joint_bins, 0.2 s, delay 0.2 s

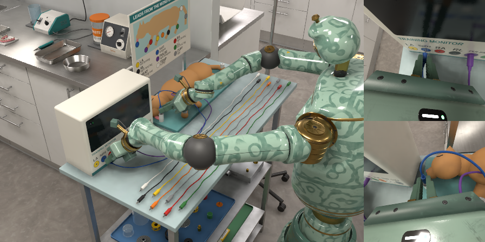R joints 98 -3 -109 61 -151 52 64, 699 85 78, 79 23 -57, 28 -96 -1, 11. L joints 106 50 -118 76 -130 49 -158, 689 418 55, 64 18 -75, -7 -95 -29, 10. Torso joints 311. Base. Camera -141 1184 1003, 46 -67 -58, -83 -55 -2

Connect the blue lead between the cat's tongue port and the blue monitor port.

124 127 128 124 126 126 129 0 126 124 129 119 133 126 123 0 128 128 128 128
